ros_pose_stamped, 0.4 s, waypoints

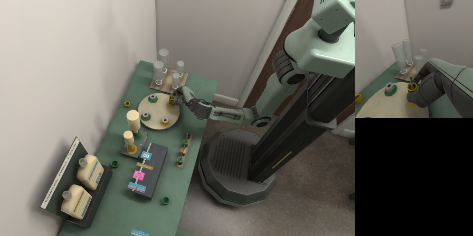R 537 5 93, 66 1 -75, 4 -100 2, 11, tips 20 36 148, 20 79 150, 8 54 76, -13 52 67. Base. Camera 375 775 1361, 7 -46 -88, -97 -25 5
pose: {position: {x: 0.5370, y: 0.0048, z: 0.0928}, orientation: {x: 0.935, y: 0.024, z: 0.353, w: 0.002}}
gripper: {position: 0.0110}
thumb: {thumb_x: 0.0199, thumb_y: 0.0364, thumb_z: 0.1482}
index: {index_x: 0.0204, index_y: 0.0791, index_z: 0.1500}
middle: {middle_x: 0.0084, middle_y: 0.0539, middle_z: 0.0758}
ring: {ring_x: -0.0133, ring_y: 0.0517, ring_z: 0.0675}
base: {forward: 0.0000, left: 0.0000, turn_left: 0.000}

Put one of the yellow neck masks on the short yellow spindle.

pose: {position: {x: 0.5376, y: 0.0050, z: 0.0908}, orientation: {x: 0.936, y: 0.021, z: 0.350, w: -0.005}}
gripper: {position: 0.0120}
thumb: {thumb_x: 0.0201, thumb_y: 0.0352, thumb_z: 0.1483}
index: {index_x: 0.0204, index_y: 0.0801, index_z: 0.1499}
middle: {middle_x: 0.0084, middle_y: 0.0532, middle_z: 0.0764}
ring: {ring_x: -0.0133, ring_y: 0.0513, ring_z: 0.0677}
base: {forward: -0.0002, left: 0.0000, turn_left: -0.001}
